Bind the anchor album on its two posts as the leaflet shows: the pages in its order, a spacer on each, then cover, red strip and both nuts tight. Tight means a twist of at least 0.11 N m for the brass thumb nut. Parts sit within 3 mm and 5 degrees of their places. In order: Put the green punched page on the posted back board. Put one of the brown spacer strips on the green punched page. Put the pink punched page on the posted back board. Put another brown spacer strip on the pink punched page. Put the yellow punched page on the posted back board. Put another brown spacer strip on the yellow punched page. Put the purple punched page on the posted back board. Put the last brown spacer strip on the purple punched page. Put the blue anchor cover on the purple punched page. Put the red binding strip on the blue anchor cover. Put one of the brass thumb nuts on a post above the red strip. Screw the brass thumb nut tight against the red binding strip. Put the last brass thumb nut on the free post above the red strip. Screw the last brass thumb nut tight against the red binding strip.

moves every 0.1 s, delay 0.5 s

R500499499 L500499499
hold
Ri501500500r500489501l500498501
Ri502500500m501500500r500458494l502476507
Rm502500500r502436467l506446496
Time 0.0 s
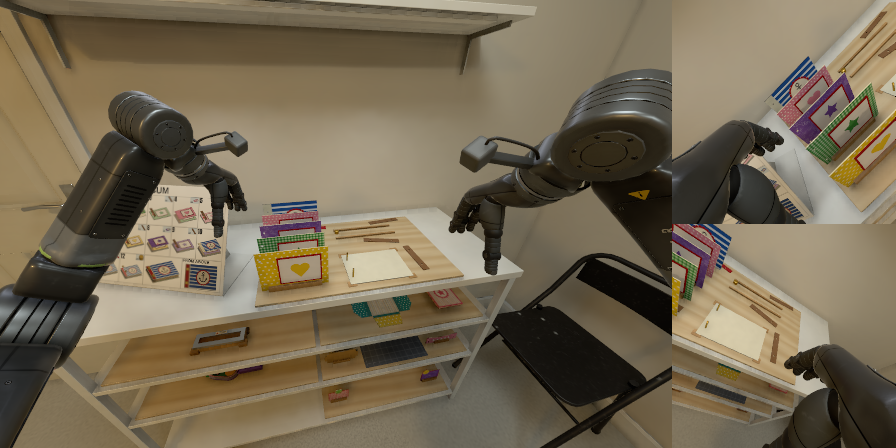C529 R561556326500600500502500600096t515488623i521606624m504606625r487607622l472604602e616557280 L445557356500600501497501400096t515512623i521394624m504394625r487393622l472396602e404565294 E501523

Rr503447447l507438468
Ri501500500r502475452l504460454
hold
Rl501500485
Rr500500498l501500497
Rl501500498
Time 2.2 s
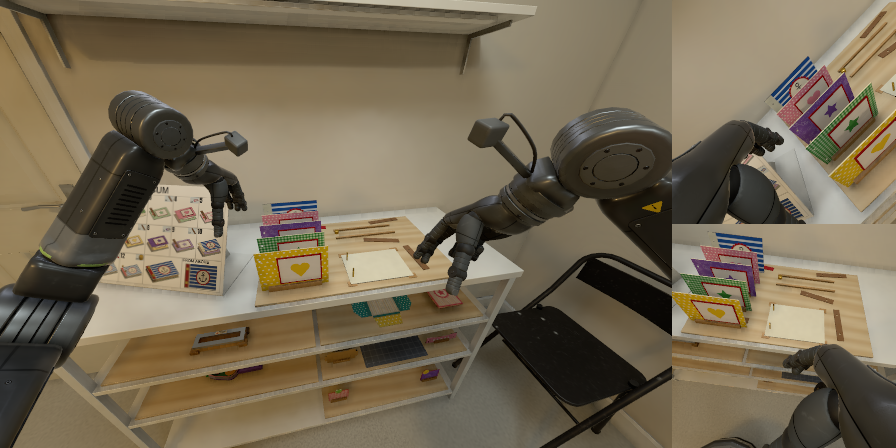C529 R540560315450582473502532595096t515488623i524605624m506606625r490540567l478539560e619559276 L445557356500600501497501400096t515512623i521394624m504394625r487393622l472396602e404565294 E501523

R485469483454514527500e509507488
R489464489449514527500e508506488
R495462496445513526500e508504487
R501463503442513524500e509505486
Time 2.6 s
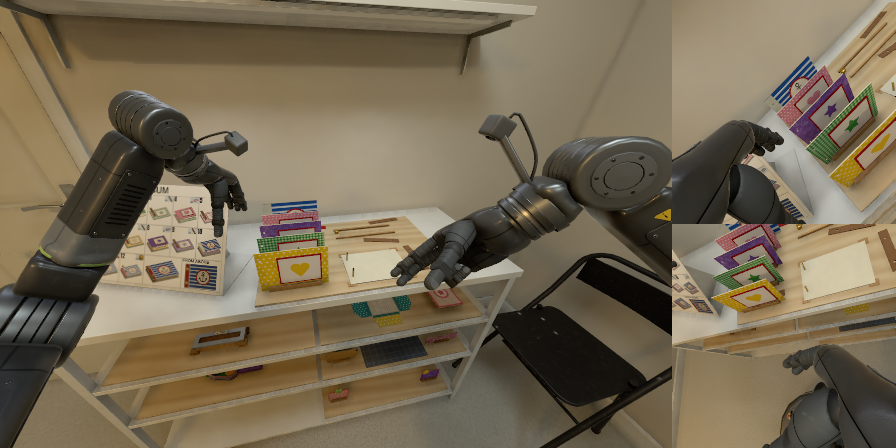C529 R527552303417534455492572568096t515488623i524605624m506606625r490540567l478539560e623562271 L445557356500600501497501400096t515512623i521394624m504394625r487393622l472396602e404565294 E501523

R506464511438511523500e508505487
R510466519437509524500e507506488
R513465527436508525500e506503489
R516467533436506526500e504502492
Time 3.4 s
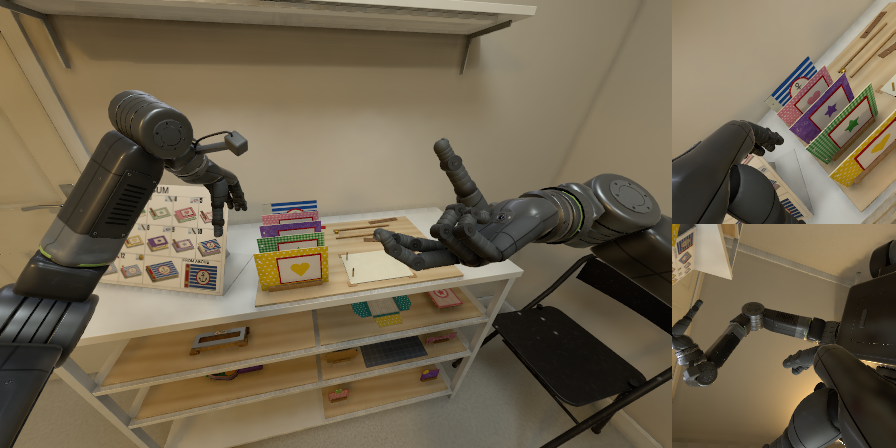C529 R525521307421442519441564451096t515488623i524605624m506606625r490540567l478539560e629565262 L445557356500600501497501400096t515512623i521394624m504394625r487393622l472396602e404565294 E501523

R519512538437499528500
R516521533439498527500
R513528527441498527500
R511532521443498526500
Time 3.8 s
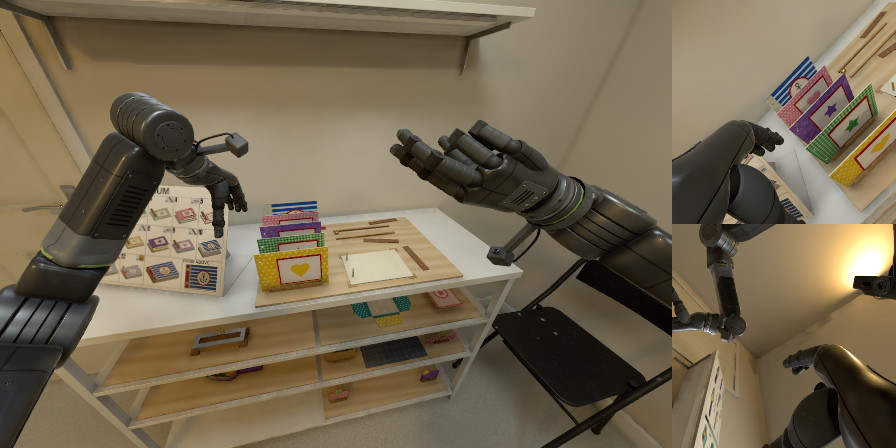C529 R534512327443460572429480432096t515488623i524605624m506606625r490540567l478539560e630565260 L445558356500600501497501400096t515512623i521394624m504394625r487393622l472396602e404565294 E501523

R507535513446498524500
R505536507449499522500
R502536501452500520500
R500534497455500519500
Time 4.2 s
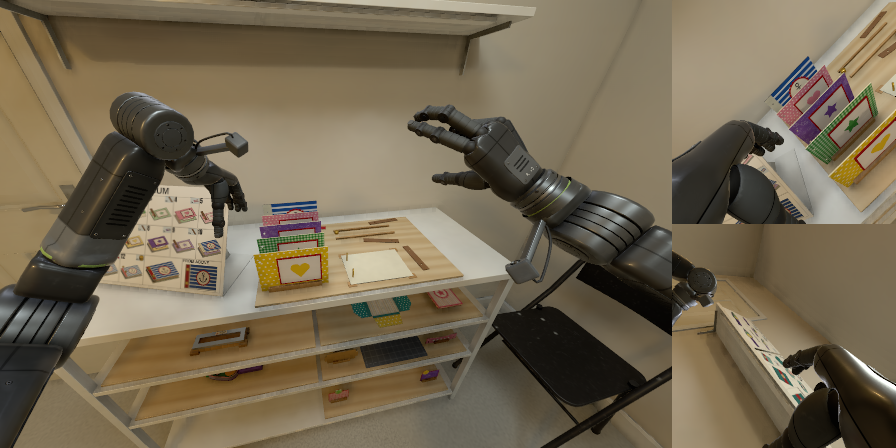C529 R541522343446512583452414482096t515488623i524605624m506606625r490540567l478539560e631565259 L445557356500600501497501400096t515512623i521394624m504394625r487393622l472396602e404565294 E501523

R498531493458500517500
R498528490462500514500
R497525487466500512500
R497521487470500510500
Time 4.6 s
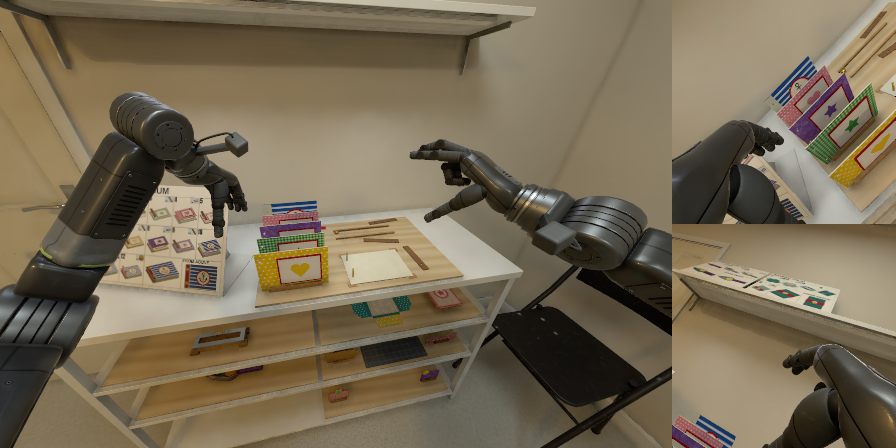C529 R543539347434548558482415550096t515488623i524605624m506606625r490540567l478539560e632565257 L445557356500600501497501400096t515512623i521394624m504394625r487393622l472396602e404565294 E501523

R497517487474500508500
R497513488478501506500
R497510489483501504500
R498508491487500503500
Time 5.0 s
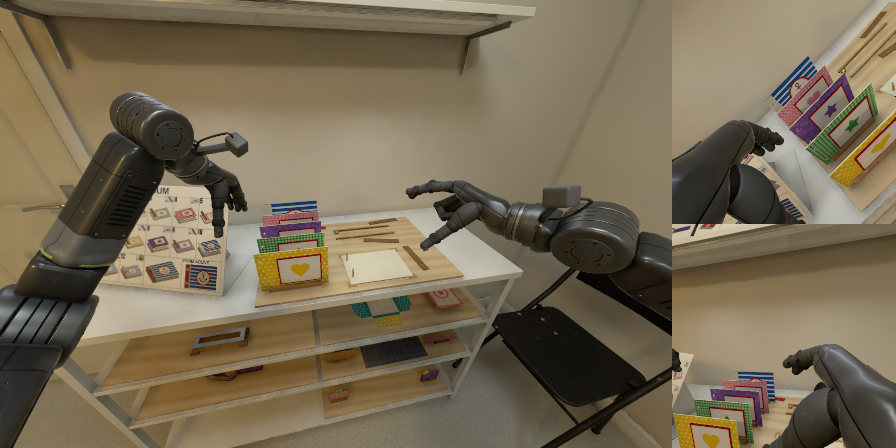C529 R542554341420555523499460592096t515488623i524605624m506606625r490540567l478539560e632566256 L445557356500600501497501400096t515512623i521394624m504394625r487393622l472396602e404565294 E501523

R499505494491500502500
R499502496495500501500
hold
hold
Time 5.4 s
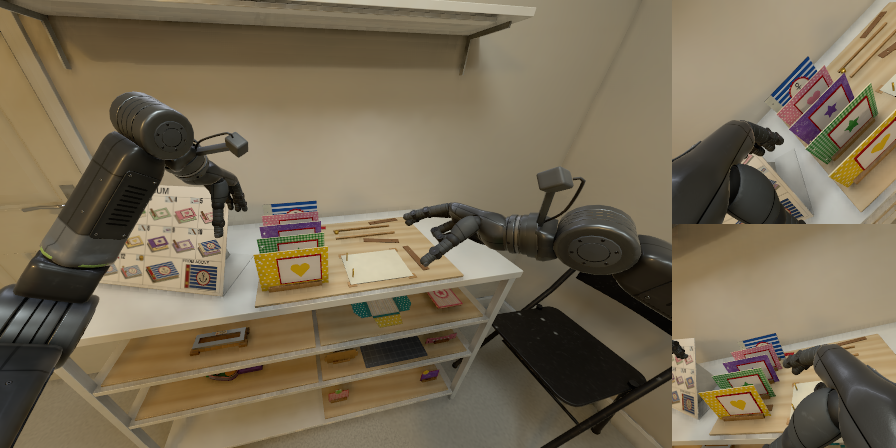C529 R541559336415552508502489599096t515488623i524605624m506606625r490540567l478539560e632566256 L445557356500600501497501400096t515512623i521394624m504394625r487393622l472396602e404565294 E501523

hold
hold
hold
R499498498
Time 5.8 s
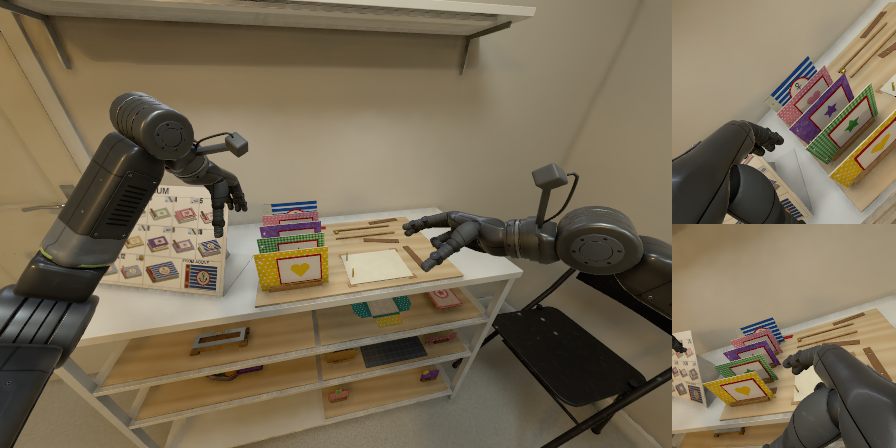C529 R540561334414550502503500600096t515488623i524605624m506606625r490540567l478539560e632566256 L445557356500600501497501400096t515512623i521394624m504394625r487393622l472396602e404565294 E501523

hold
hold
R500498499
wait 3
L504497499501503501500
L512494498502509503500e501493501
L522491498504516506500e502487502
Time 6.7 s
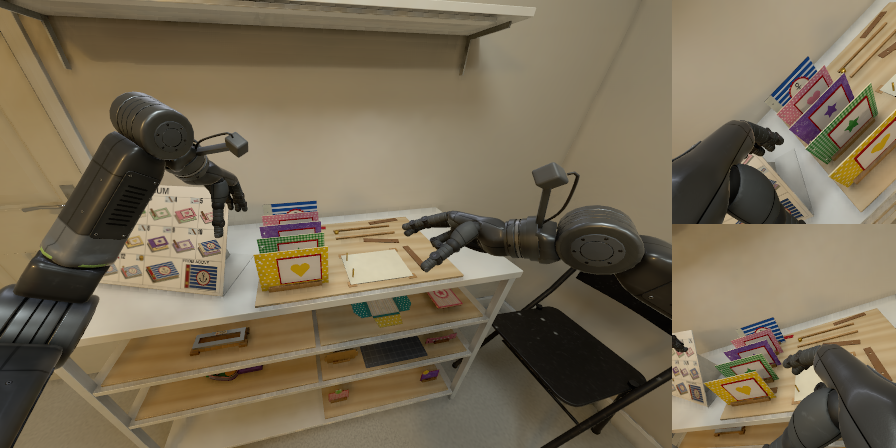C529 R540561334414550502502500600096t515488623i524605624m506606625r490540567l478539560e632565256 L445557356500600501497501400096t515512623i521394624m504394625r487393622l472396602e404565294 E501523

L531488496506523509500e502481502
L540487494507529512500e502476501
L547487491508534514500e503470500
L550490488508538515500e504468499
L550493484508539515500e503468497
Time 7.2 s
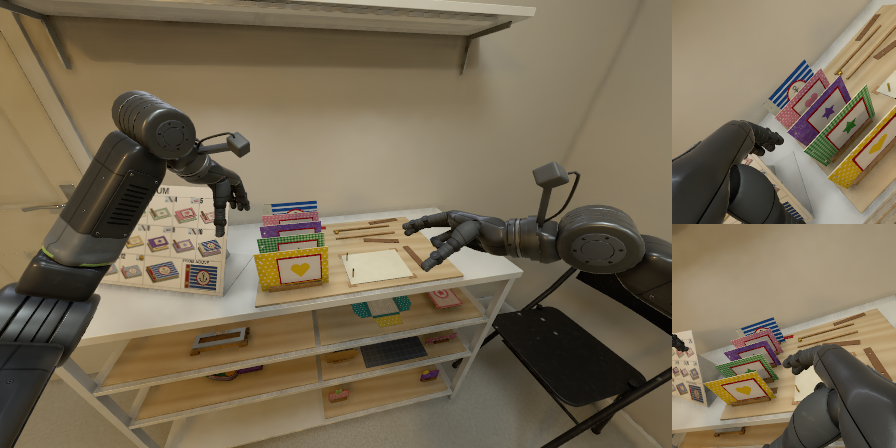C529 R540561334414550502502500600096t515488623i524605624m506606625r490540567l478539560e633565256 L447557356498600502491502400096t515512623i521394624m504394625r487393622l472396602e405564294 E501523

L546497482508538515500e503465495
Re500501500 L542500481507537514500e503464493
L537504481506536513500e503465491
L530505482506532511500e501468489
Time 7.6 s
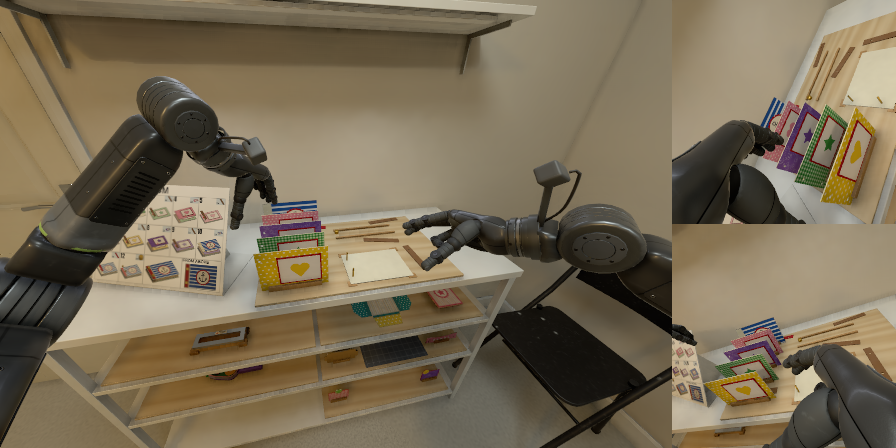C529 R540561333414550502502500600096t515488623i524605624m506606625r490540567l478539560e632565256 L462552355485598514454506411096t515512623i521394624m504394625r487393622l472396602e406554295 E501523

L523506484505527508500e501470488
L517505487504523506500e501471487
L511505490503518505500e501476488
L507504493503513503500e500482490
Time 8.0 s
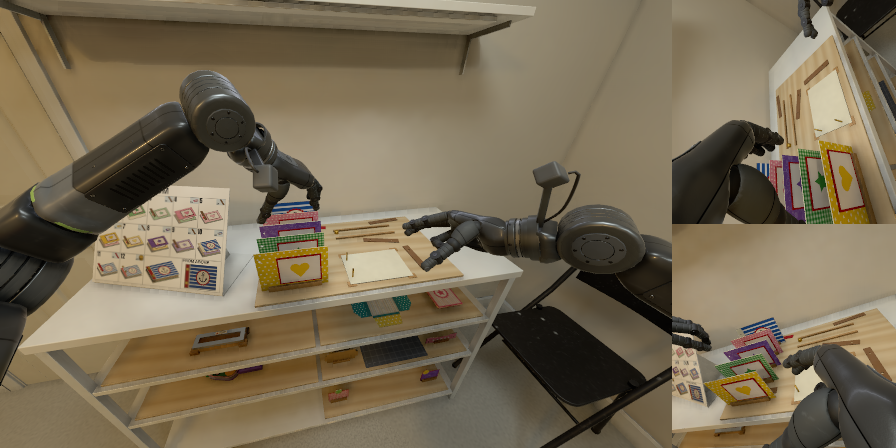C529 R540561334414550502502500600096t515488623i524605624m506606625r490540567l478539560e632566256 L481551349477591535414498449096t515512623i521394624m504394625r487393622l472396602e407540293 E501523

L504502495502509502500e500488493
L502500497501506501500e500492495
L500500498
hold
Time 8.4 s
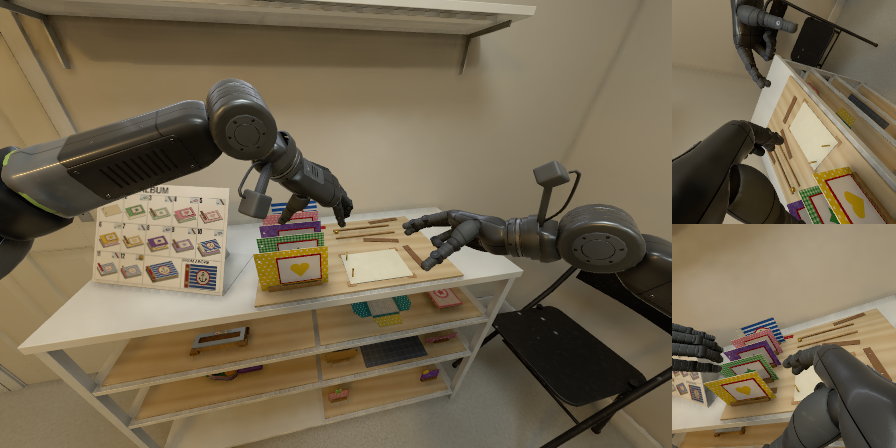C529 R540561334414550502502500600096t515488623i524605624m506606625r490540567l478539560e632566256 L492553343482585550402487485096t515512623i521394624m504394625r487393622l472396602e408526289 E501523

hold
hold
hold
L498498498
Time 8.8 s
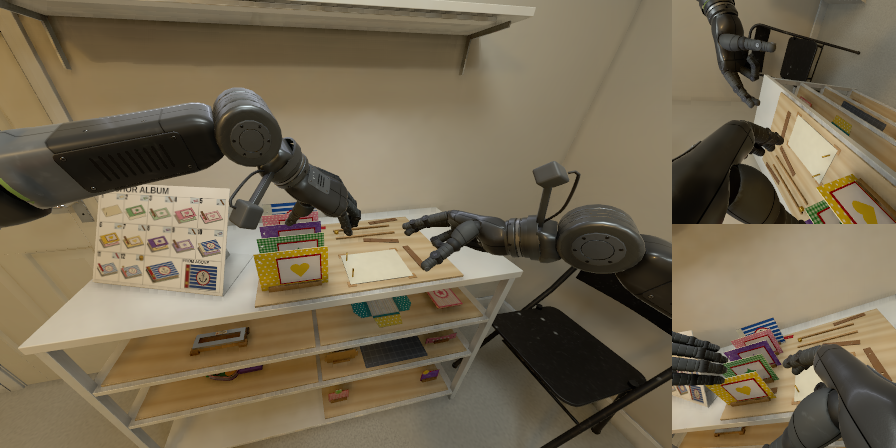C529 R540561334414550502502500600096t515488623i524605624m506606625r490540567l478539560e632566256 L494554342486583555401483500096t515512623i521394624m504394625r487393622l472396602e409521285 E501523

hold
L498498498
hold
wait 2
B504498502
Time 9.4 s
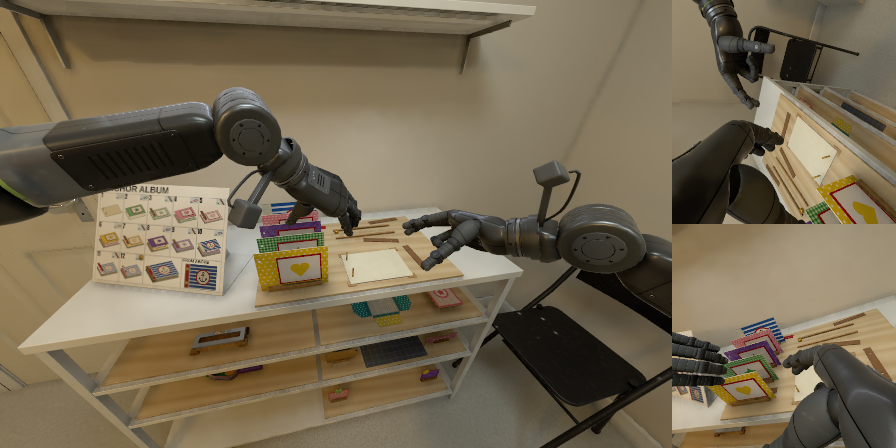C529 R540561334414550502502500600096t515488623i524605624m506606625r490540567l478539560e632566256 L494554342486583555401483500096t515512623i521394624m504394625r487393622l472396602e408520285 E501523

B512494506
B524489512
L501501503500500500500 B535483518
L502502505 B545479523
B552476526
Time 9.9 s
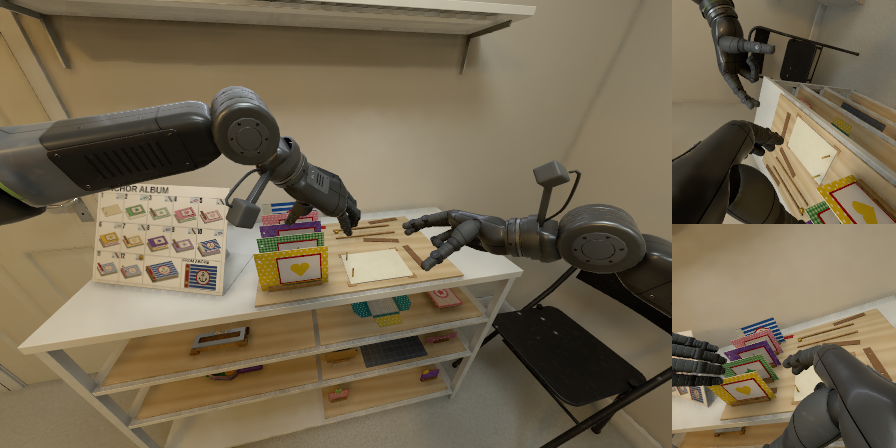C529 R540561334414550502502500600096t515488623i524605624m506606625r490540567l478539560e632566256 L494554341486583555401483500096t515512623i521394624m504394625r487393622l472396602e408520285 E501523

B557474528
B560472530
B561472531
B559473530
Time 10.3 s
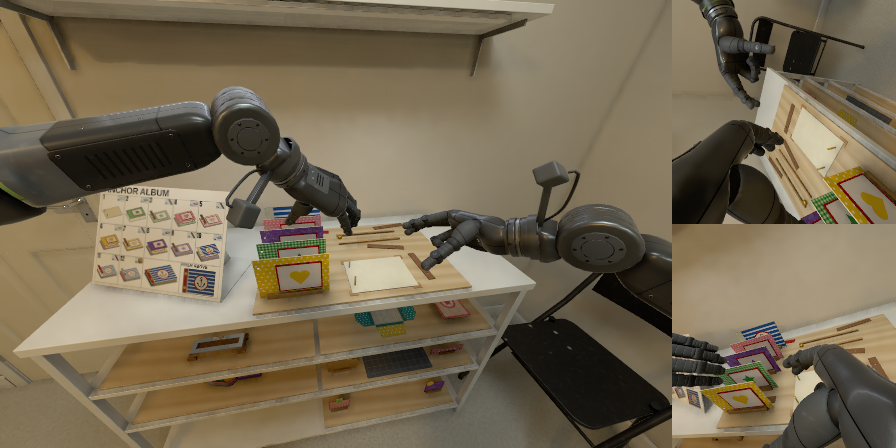C529 R540560334414551502503499600096t515488623i524605624m506606625r490540567l478539560e632566254 L494554342486582555401484500096t515512623i521394624m504394625r487393622l472396602e408520285 E501523

B553475527
B548477524
B539482520
B529487514
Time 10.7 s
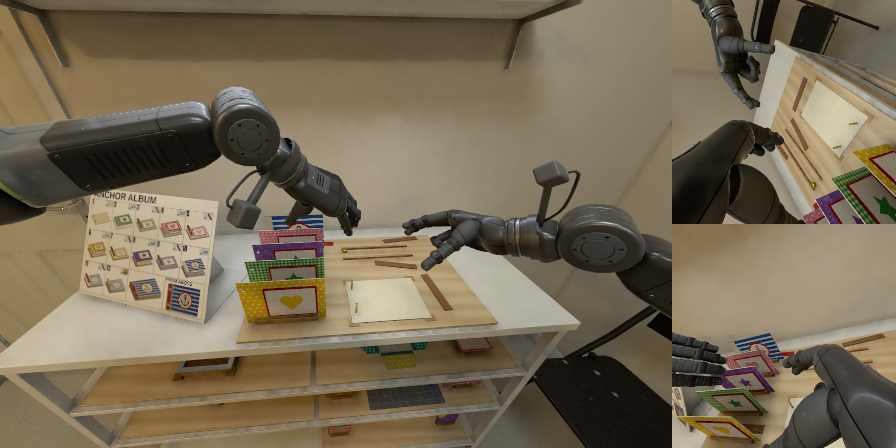C529 R540561334414550502502500600096t515488623i524605624m506606625r490540567l478539560e631566251 L494554342486582555401484500096t515512623i521394624m504394625r487393622l472396602e407520283 E501523

B518492509
hold
hold
hold
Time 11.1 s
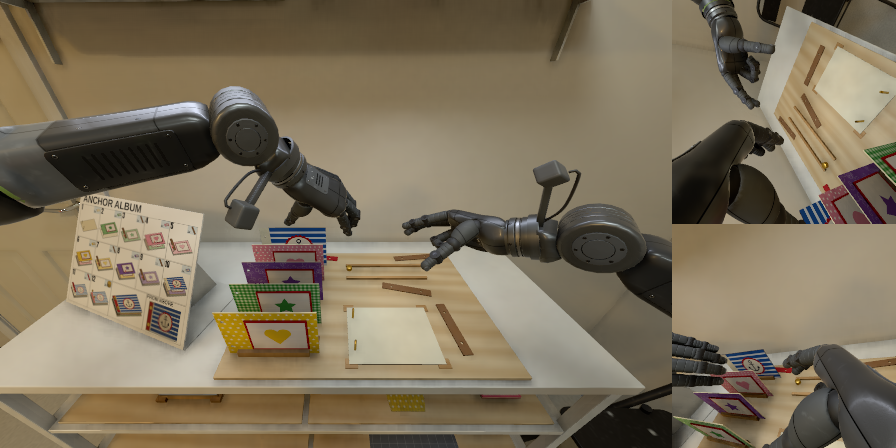C530 R540561333414550502502500600096t515488623i524605624m506606625r490540567l478539560e631565252 L494554341486583555401483500096t515512623i521394624m504394625r487393622l472396602e407520282 E501523

hold
hold
hold
hold
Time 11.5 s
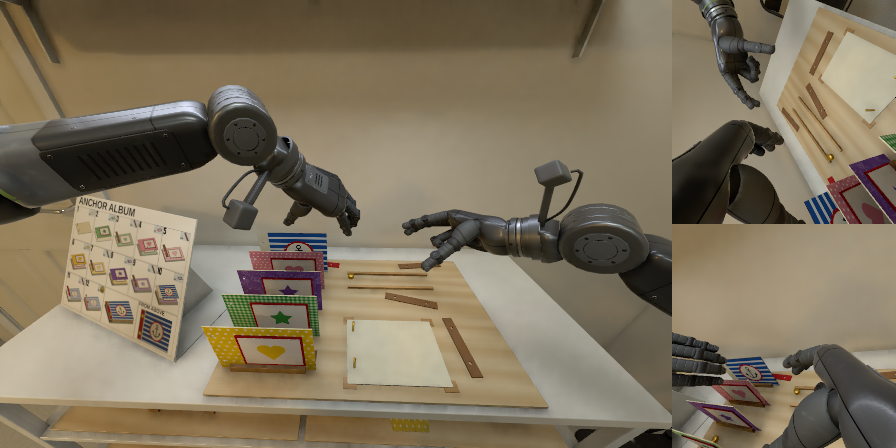C530 R540561332414550502502500600096t515488623i524605624m506606625r490540567l478539560e632565255 L494554340486583555401484500096t515512623i521394624m504394625r487393622l472396602e407520283 E501523

hold
R499498498 L499499498
R499503500e498513504 L499504499e500523513
R499512501499500500500e495532509 L500513501499500500500e502555528
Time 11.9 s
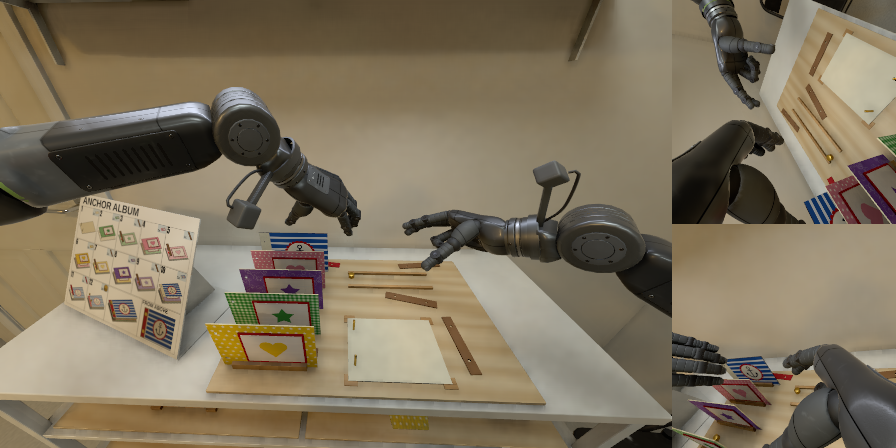C529 R540561334414550502502500600096t515488623i524605624m506606625r490540567l478539560e632566256 L494554342486582555401484500096t515512623i521394624m504394625r487393622l472396602e408520285 E501523

R498521502e493545513 L498521502e505575535
R498520501e493547513 L498520502e510573532
R499513498e493541512 L498513499e514560525
R499502496501500500500e493528509 L499502496501500500500e514540518
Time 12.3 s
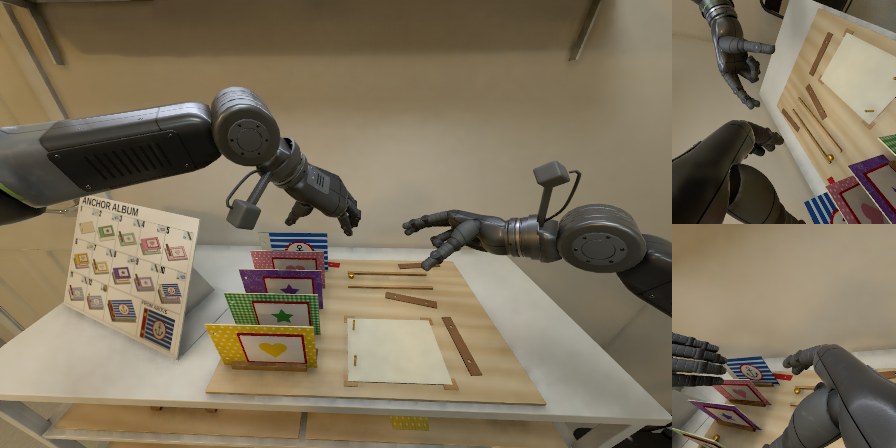C529 R540561334414550502502500600096t515488623i524605624m506606625r490540567l478539560e632566256 L494554342486582555401484500096t515512623i521394624m504394625r487393622l472396602e408520285 E501523

R499497496e495513505 Le510519509
hold
hold
R499500500
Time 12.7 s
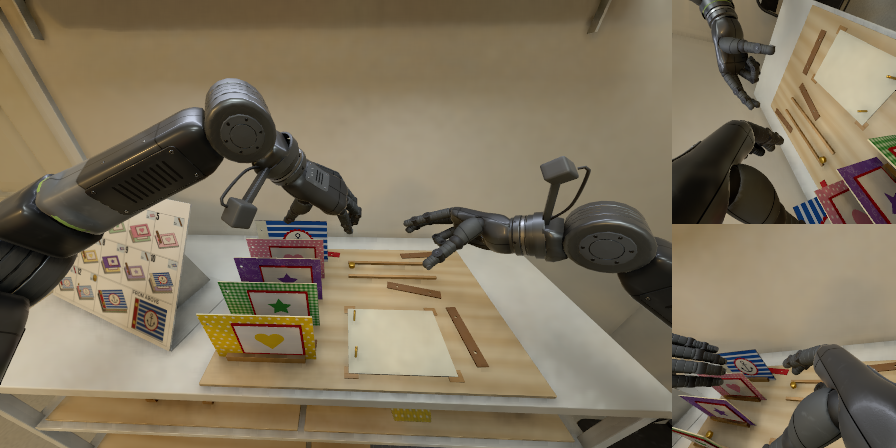C531 R540561330414550502502501600096t515488623i524605624m506606625r490540567l478539560e630573255 L494554338487583554401484500096t515512623i521394624m504394625r487393622l472396602e410538292 E501523

hold
E498509
E494532
E489562
